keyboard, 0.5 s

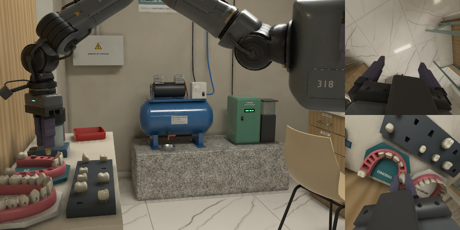R -321 223 887, 0 100 1, 77 0 -64, 18. L 345 14 606, 0 100 0, -91 0 41, 94. Base. Camera 333, 0 17 99, 100 0 0

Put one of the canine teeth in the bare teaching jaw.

R> d1 f12 k1 q1 x9
